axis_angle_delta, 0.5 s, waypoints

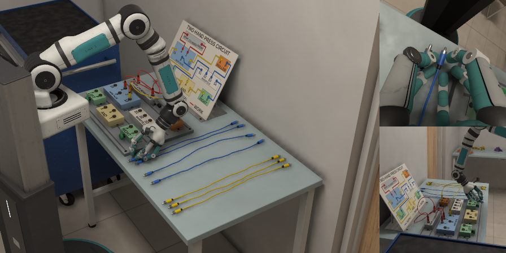R 338 -139 24, -67 23 -71, 52 83 -22, 27, tips 0 -22 147, 21 -7 146, 13 18 146, -11 17 146, -19 -7 146. Base. Camera -770 -1561 1346, 58 59 -55, 71 -70 0

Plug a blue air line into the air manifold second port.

position: -0.2 0.1 -0.3; rotation: 0.74 0.62 -0.28 0.2; gripper: 2.9; thumb: 0.0 0.1 0.0; index: -0.1 0.0 0.0; middle: -0.1 -0.1 0.0; ring: -0.3 0.3 0.1; little: -0.5 0.1 0.1
base: 0.0 0.0 0.0
